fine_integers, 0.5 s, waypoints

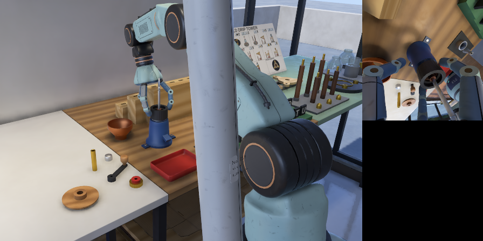R 539 -130 117, -33 -2 -94, -94 -4 33, 78, tips 0 -47 146, 41 24 147, -41 23 147. Base. Camera -306 468 552, 69 -59 -42, -64 -77 3
53895,-13044,11695,20759,-19941,-3331,7835,0,-4737,14636,4097,2365,14671,-4067,2326,14662,0,0,0

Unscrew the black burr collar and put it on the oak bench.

53919,-13080,11659,20624,-20088,-3359,6307,0,-4793,14636,3047,1765,14721,-3017,1777,14712,1,2,0
